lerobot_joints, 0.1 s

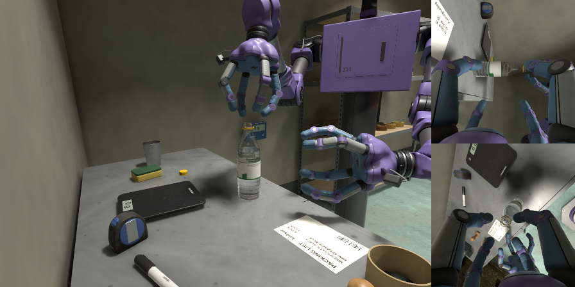R joints 54 -1 77 58 -145 -77, 773 -246 1111, 34 1 -94, -68 69 -24, 68, tips 0 -44 179, 44 0 179, 0 44 179, -44 0 179. L joints 39 -8 45 109 -83 152, 756 -97 979, 25 -97 0, 68 17 71, 128, tips 0 74 179, 73 0 179, 0 -74 179, -73 0 179. Camera 1354 6 1173, -82 -52 -24, -52 85 -5
{"right_j1.pos": 54.1, "right_j2.pos": -1.1, "right_j3.pos": 77.1, "right_j4.pos": 57.6, "right_j5.pos": -145.3, "right_j6.pos": -77.5, "right_grip.pos": 35, "right_thumb_x.pos": 0.0, "right_thumb_y.pos": -43.9, "right_thumb_z.pos": 178.8, "right_index_x.pos": 43.7, "right_index_y.pos": 0.0, "right_index_z.pos": 179.0, "right_middle_x.pos": 0.0, "right_middle_y.pos": 43.7, "right_middle_z.pos": 178.7, "right_ring_x.pos": -43.7, "right_ring_y.pos": 0.0, "right_ring_z.pos": 179.0, "left_j1.pos": 39.2, "left_j2.pos": -8.2, "left_j3.pos": 44.7, "left_j4.pos": 109.5, "left_j5.pos": -82.7, "left_j6.pos": 152.2, "left_grip.pos": 66, "left_thumb_x.pos": 0.0, "left_thumb_y.pos": 74.1, "left_thumb_z.pos": 179.1, "left_index_x.pos": 73.5, "left_index_y.pos": 0.0, "left_index_z.pos": 178.6, "left_middle_x.pos": 0.0, "left_middle_y.pos": -73.5, "left_middle_z.pos": 178.6, "left_ring_x.pos": -73.5, "left_ring_y.pos": 0.0, "left_ring_z.pos": 178.7}

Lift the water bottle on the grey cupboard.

{"right_j1.pos": 54.0, "right_j2.pos": -1.1, "right_j3.pos": 73.2, "right_j4.pos": 51.1, "right_j5.pos": -136.8, "right_j6.pos": -83.8, "right_grip.pos": 35, "right_thumb_x.pos": 0.0, "right_thumb_y.pos": -44.4, "right_thumb_z.pos": 178.7, "right_index_x.pos": 44.1, "right_index_y.pos": 0.0, "right_index_z.pos": 179.2, "right_middle_x.pos": 0.0, "right_middle_y.pos": 44.1, "right_middle_z.pos": 179.2, "right_ring_x.pos": -44.1, "right_ring_y.pos": 0.0, "right_ring_z.pos": 179.3, "left_j1.pos": 39.3, "left_j2.pos": -8.2, "left_j3.pos": 44.6, "left_j4.pos": 109.5, "left_j5.pos": -82.7, "left_j6.pos": 152.1, "left_grip.pos": 66, "left_thumb_x.pos": 0.0, "left_thumb_y.pos": 73.7, "left_thumb_z.pos": 178.2, "left_index_x.pos": 73.9, "left_index_y.pos": 0.0, "left_index_z.pos": 178.7, "left_middle_x.pos": 0.0, "left_middle_y.pos": -73.9, "left_middle_z.pos": 178.7, "left_ring_x.pos": -73.9, "left_ring_y.pos": 0.0, "left_ring_z.pos": 178.7}
